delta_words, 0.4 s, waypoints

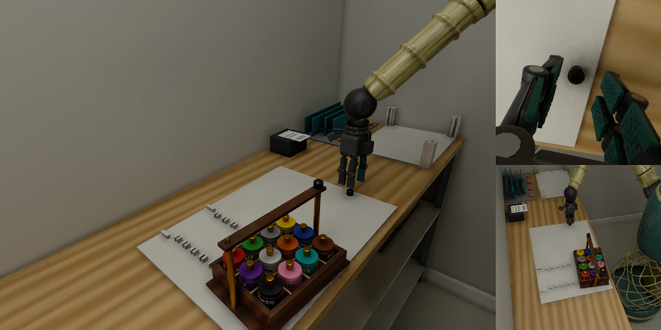R 294 462 809, -1 100 0, 76 1 66, 44. Base. Camera 1390, -3 44 90, 100 6 0

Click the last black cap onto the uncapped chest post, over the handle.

R left 1 down 32 near 3 tipaway 0 B500500500
